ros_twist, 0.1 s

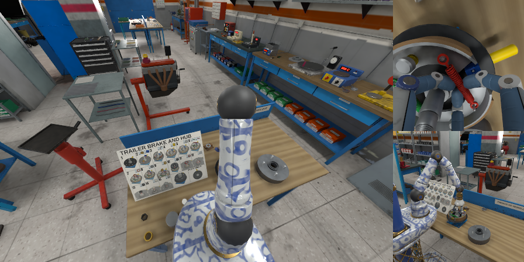R 358 -198 902, 0 1 -100, 56 -83 -1, 12, tips 0 -14 131, 15 8 133, -11 4 131. Base. Head -18 46. Camera 17 126 1616, 66 -21 -72, -31 -95 0

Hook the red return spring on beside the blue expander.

twist: {linear: {x: 0.000, y: 0.000, z: 0.000}, angular: {x: 0.00, y: 0.00, z: 0.00}}
gripper: {position: 0.000}
thumb: {thumb_x: 0.000, thumb_y: -0.025, thumb_z: 0.010}
index: {index_x: 0.060, index_y: 0.040, index_z: 0.040}
middle: {middle_x: -0.040, middle_y: 0.000, middle_z: 0.020}
cmd_vel: {linear: {x: 0.000, y: 0.000}, angular: {z: 0.00}}
head: {pan: 0.00, tilt: 0.00}
